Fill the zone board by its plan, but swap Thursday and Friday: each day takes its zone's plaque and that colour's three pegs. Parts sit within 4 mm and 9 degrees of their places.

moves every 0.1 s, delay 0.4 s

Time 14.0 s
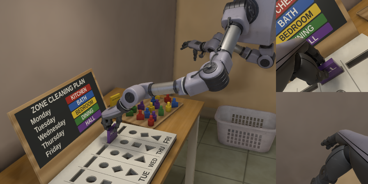C523 R586635745481573565431443544096t515488623i526605624m505606625r484606622l460602603e692627684 L472668543496600504592505461007t515465624i521442625m505442625r488457555l472460550e571594512

hold
L500501500t500501500i500499500m500499500
L500501500i500499500m500499500
Lt500503500i500497500m500497500
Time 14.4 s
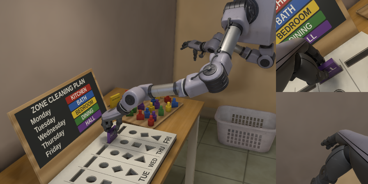C523 R586635745481573565431443544096t515488623i526605624m505606625r484606622l460602603e692627684 L473670543496600504592505461008t515465625i521442626m505442625r488457555l472460550e571597514

Lt500507500i501493500m500493500r500501503l500501503
Lr500503506l501502505
Lr500503507l501502506
Lt500501499r500502506l500501505
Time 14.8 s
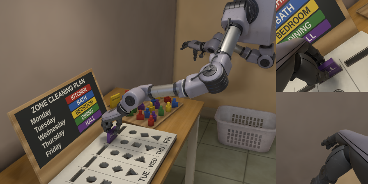C523 R586635745481573565431443544096t515488623i526605624m505606625r484606622l460602603e692627684 L472671543496600504592505461012t515467625i522440626m505440625r488457555l472460550e571597514

L500497500r500500505l500501504
L500491500
L501486504
L504484515500501500500r500500501l500500501
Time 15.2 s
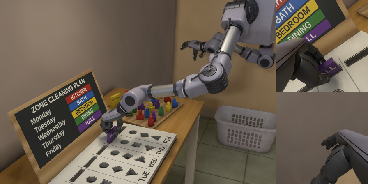C523 R586635745481573565431443544096t515488623i526605624m505606625r484606622l460602603e692627684 L472671543496600504592505461025t515474625i522433626m505434625r489460561l473462555e571597515

L508486528500503499500
L512490542500504499500
L514494550500505499500
L515497553499506500500
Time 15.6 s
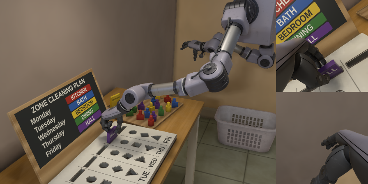C523 R586635745481573565431443544096t515488623i526605624m505606625r484606622l460602603e692627684 L472668544496600504592505461025t515473624i522433626m505433625r489460565l473463559e571595512

L514499552499507500500
L515500553499507499500
L515500553499508499500
L515501553499508499500
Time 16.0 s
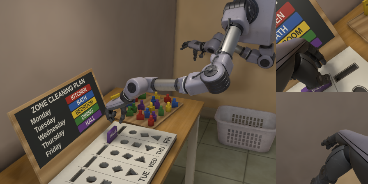C523 R586635745481573565431443544096t515488623i526605624m505606625r484606622l460602603e692627684 L477663560497600504590504456025t515473624i522433626m505433625r489460566l473463559e573599515

L514501552499508499500
L514500553499508499500
L514501552499507499500
L515502552499507499500
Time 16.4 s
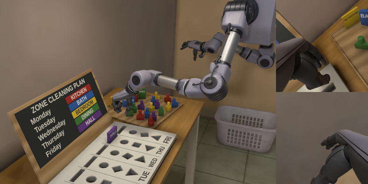C523 R586635745481573565431443544096t515488623i526605624m505606625r484606622l460602603e692627684 L483663582498600502585503447025t515473624i522433626m505433625r489460566l473463559e577613529

L515503550499506499500
L512503543500504499500
L509504534500503500500
L506505522500502500500
